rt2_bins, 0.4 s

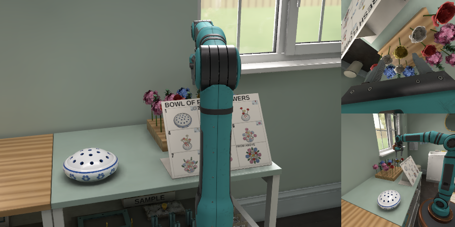R 671 -19 1065, 18 -5 -98, 23 97 -1, 75. Base. Camera -901 121 1423, 95 0 -30, 0 -100 -1

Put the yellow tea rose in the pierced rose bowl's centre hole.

0 131 132 121 128 128 128 82 128 128 128
